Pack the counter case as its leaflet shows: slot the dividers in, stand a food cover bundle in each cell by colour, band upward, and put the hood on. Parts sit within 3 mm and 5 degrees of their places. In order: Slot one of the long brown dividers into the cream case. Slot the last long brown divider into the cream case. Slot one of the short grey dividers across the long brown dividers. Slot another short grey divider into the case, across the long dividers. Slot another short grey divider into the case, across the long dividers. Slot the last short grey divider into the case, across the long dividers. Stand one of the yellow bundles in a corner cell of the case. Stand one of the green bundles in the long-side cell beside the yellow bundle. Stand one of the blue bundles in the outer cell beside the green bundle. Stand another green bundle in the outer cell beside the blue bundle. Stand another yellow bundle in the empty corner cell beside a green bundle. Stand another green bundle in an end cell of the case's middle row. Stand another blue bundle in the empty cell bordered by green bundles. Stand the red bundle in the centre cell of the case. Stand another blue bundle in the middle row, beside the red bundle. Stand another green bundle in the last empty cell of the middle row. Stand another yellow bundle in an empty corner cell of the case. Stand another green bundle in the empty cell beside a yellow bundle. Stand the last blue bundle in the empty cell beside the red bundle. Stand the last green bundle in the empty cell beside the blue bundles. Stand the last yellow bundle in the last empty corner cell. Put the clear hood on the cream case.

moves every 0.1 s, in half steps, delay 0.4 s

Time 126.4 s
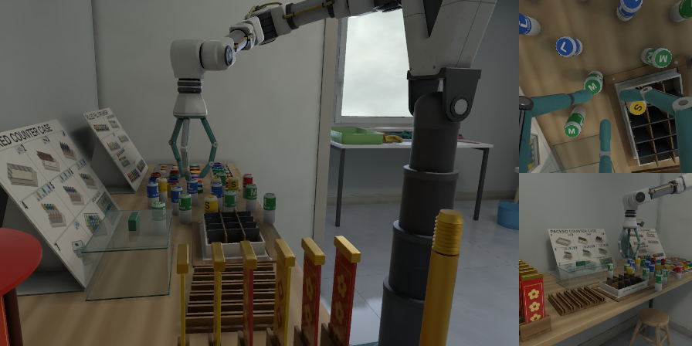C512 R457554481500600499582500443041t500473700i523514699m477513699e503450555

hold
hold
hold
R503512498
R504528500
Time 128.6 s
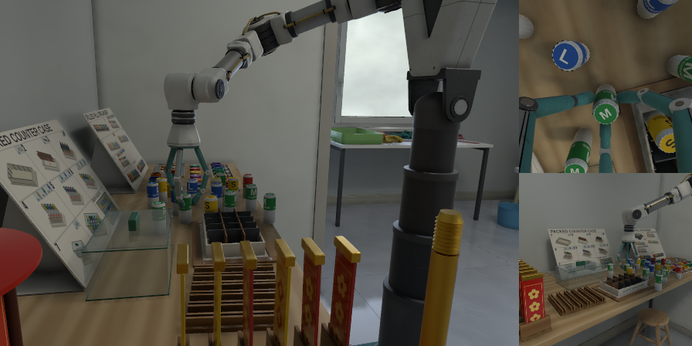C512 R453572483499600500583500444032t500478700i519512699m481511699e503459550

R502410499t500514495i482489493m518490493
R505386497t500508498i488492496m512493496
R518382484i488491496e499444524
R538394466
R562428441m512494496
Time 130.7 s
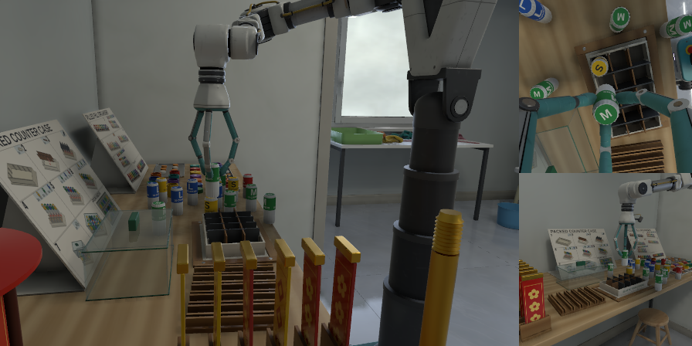C512 R474548463500600499583500444027t500480699i518511699m483510699e500451548

R503572498
R502556499
R502534499
hold
hold
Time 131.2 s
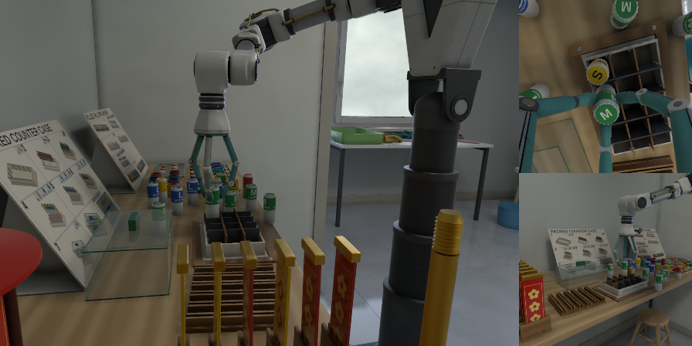C512 R474564463500600499583499444028t500480699i518510699m483510699e501458546

hold
Rt500505499i492495498m507496498
R503500501t500502499i497498499m502499499
Rt500499500i501500500m499500500
Rt500499500i501501500m499501500
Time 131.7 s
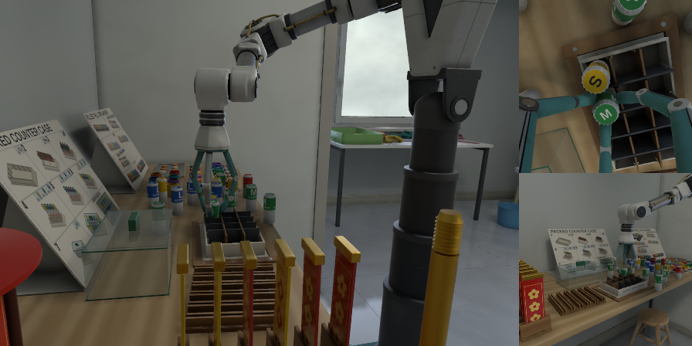C512 R474571463500600499583500444029t500480699i518511699m482511699e501462544

R503494498t500498500i502501500m499501500
R503486498t500498500i502501500m498501500
R502468496t500496500i503502500m497502500
R502448499t500496500m497502500
R502418499i502501500e493456519
R498400504m498501500e494442528
R477410531
R453438561
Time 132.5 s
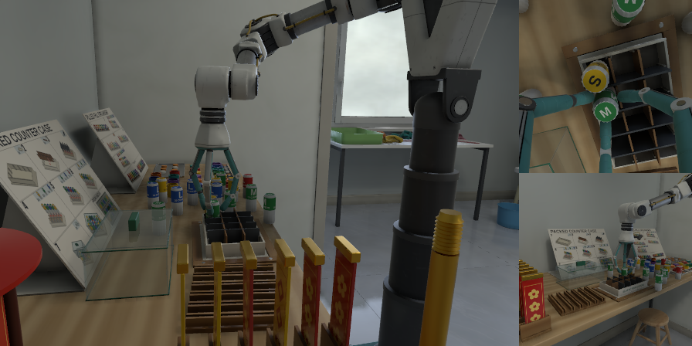C512 R474569463500600499583500444037t500476699i522513699m479512699e501462545

R430468587
R419486599
R415494604
R416496606
R418498605503500501500
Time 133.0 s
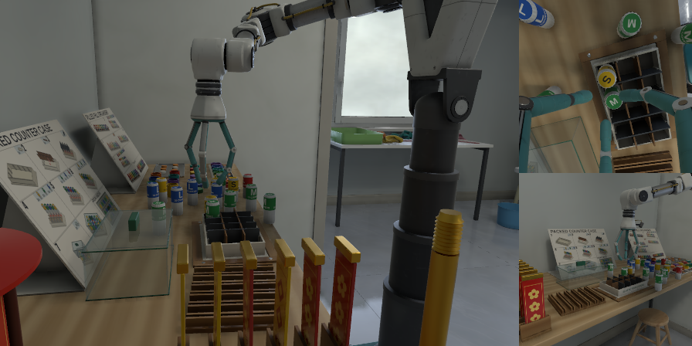C512 R470554469499600499583500444041t500474699i523513699m477514699e501452550

R420502601e508488521
R434522585
R450540563
R472550537
R487544518
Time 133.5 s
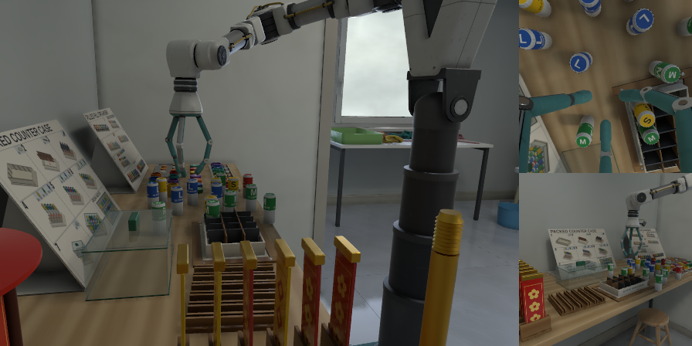C512 R453553490500600499583499444041t500474699i523513699m477514699e505449559

R496528505
hold
hold
hold
hold
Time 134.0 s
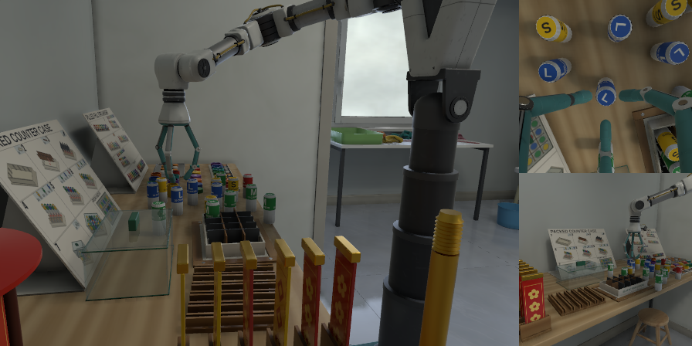C512 R444561500500600499583500444041t500474699i523513699m477514699e505451559

R504512500
R504526500
R504542500
R504548500
R503544498
R503532498
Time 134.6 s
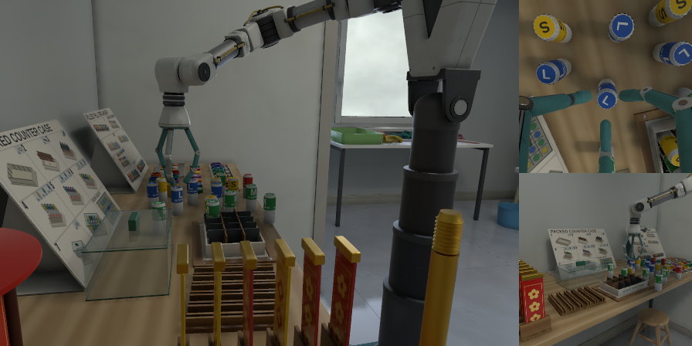C512 R444563500500600500583500444041t500474699i523513699m477514699e505452559

R503518498
hold
hold
hold
R502498499t500501500i498499500m501499500
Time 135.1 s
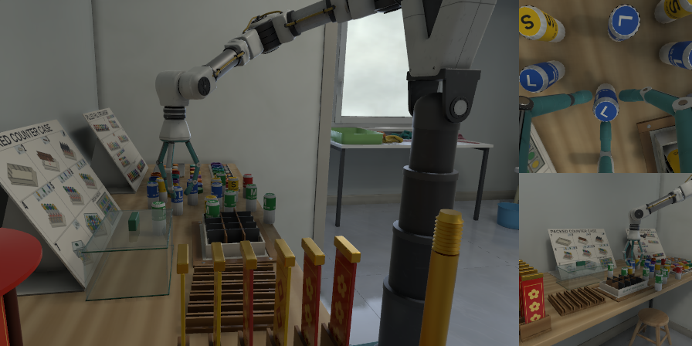C512 R444571500500600500583500444041t500474699i523513699m477514699e505456556

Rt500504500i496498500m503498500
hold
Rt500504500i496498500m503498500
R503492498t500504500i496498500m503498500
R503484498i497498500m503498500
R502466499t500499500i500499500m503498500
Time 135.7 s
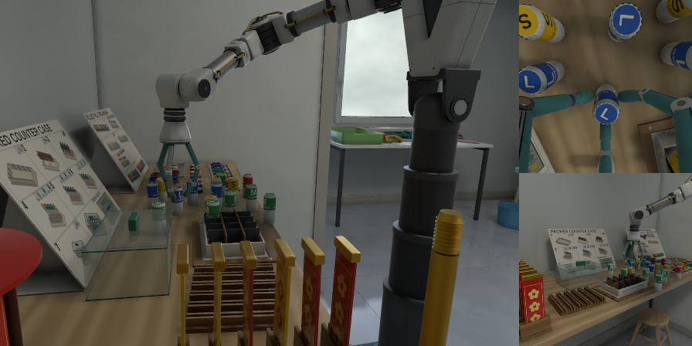C512 R444572500500600500583500444036t500476699i521512699m478513699e505457556

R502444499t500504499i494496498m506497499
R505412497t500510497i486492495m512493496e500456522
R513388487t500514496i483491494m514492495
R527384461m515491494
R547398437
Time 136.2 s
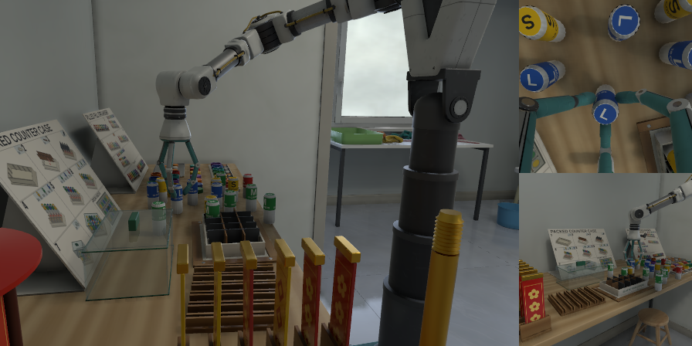C512 R444570500499600500583500444030t500478699i518510700m481511699e505456557

R563428410i484490494m516490494
R574458393
R579480383i483490494e476502456
R583492378t500513496m516490494e474506448
R583496378m517490494
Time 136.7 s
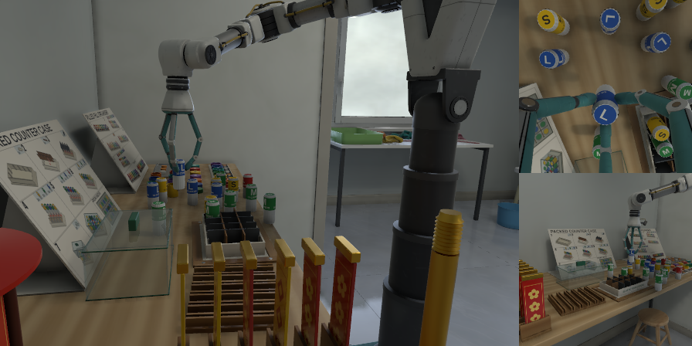C512 R448550494499600500583501444027t500480699i516510699m482511699e505448561

R584498379i482490493m517489493
R578500388
R569500401
R553502423
R540504444
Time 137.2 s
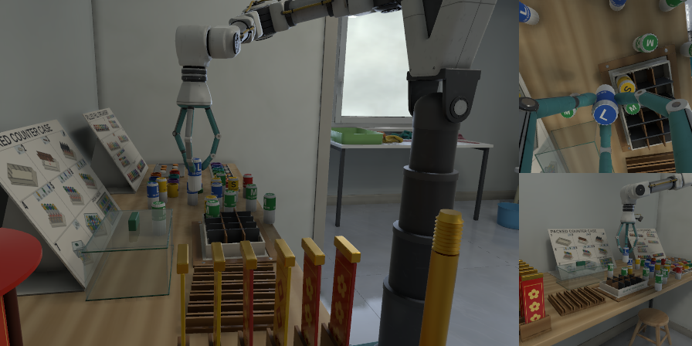C512 R464547472499600500583501444027t500481699i516510699m482511699e501447553

R524504468
hold
hold
R503498498
hold
